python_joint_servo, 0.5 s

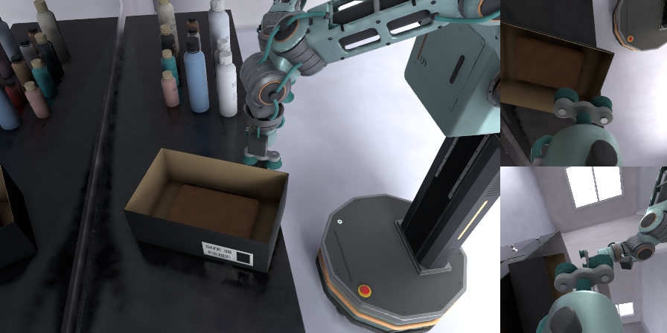R joints 81 44 88 113 -1 -21 -10, 491 15 1090, 0 100 -2, 1 2 100, 40. L joints 141 7 22 93 28 -47 58, 579 194 1058, 1 0 -100, -92 40 -1, 40. Torso joints 673. Camera 674 704 1610, -10 -67 -74, -99 14 0
right.servo_j([1.411, 0.774, 1.528, 1.970, -0.017, -0.370, -0.176])
right.gripper.move(0.040)
left.servo_j([2.453, 0.121, 0.377, 1.627, 0.488, -0.817, 1.019])
left.gripper.move(0.040)
torso.move(0.673)

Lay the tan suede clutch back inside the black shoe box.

finish()
